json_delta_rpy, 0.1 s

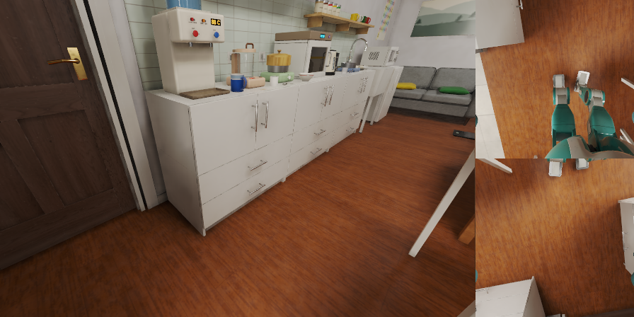R 344 -129 1168, 1 0 -100, 0 100 0, 126, tips 0 -75 146, 12 74 147, -12 74 147. L 346 152 1154, 0 0 -100, 0 -100 0, 126, tips 0 75 145, 12 -74 147, -12 -74 147. Base. Head -34 29. Camera 180 -51 1060, 73 -49 -48, -56 -83 0

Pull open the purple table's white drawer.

{"base": {"forward": 11.4, "left": -0.3, "turn_left": -1.2}}
